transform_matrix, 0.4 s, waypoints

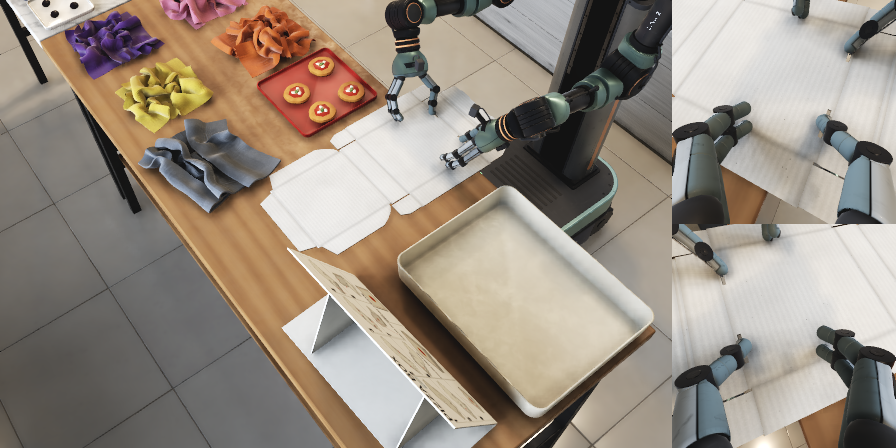R 507 -74 821, 28 59 -76, 94 -32 11, 72, tips 0 -45 146, 12 44 146, -12 45 147. L 505 78 821, 32 -57 -76, -92 -37 -11, 72, tips 0 45 146, 12 -44 147, -12 -44 147. Base. Camera 1364 824 2133, -32 -47 -82, -81 59 -3
right matrix: 0.178 0.943 0.283 0.507 0.746 -0.317 0.585 -0.074 0.641 0.107 -0.760 0.821; gripper: 0.072; thumb: 0.000 -0.045 0.146; index: 0.012 0.044 0.146; middle: -0.012 0.045 0.147
left matrix: 0.219 -0.923 0.316 0.505 -0.731 -0.370 -0.574 0.078 0.647 -0.105 -0.755 0.821; gripper: 0.072; thumb: 0.000 0.045 0.146; index: 0.012 -0.044 0.147; middle: -0.012 -0.044 0.147
base: 0.000 0.000 0.000

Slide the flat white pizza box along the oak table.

right matrix: 0.145 0.944 0.295 0.508 0.745 -0.301 0.596 -0.077 0.651 0.133 -0.747 0.838; gripper: 0.075; thumb: 0.000 -0.047 0.146; middle: -0.012 0.046 0.147
left matrix: 0.190 -0.936 0.296 0.510 -0.729 -0.337 -0.596 0.073 0.657 -0.103 -0.747 0.836; gripper: 0.078; thumb: 0.000 0.050 0.145; index: 0.012 -0.046 0.147; middle: -0.012 -0.047 0.147
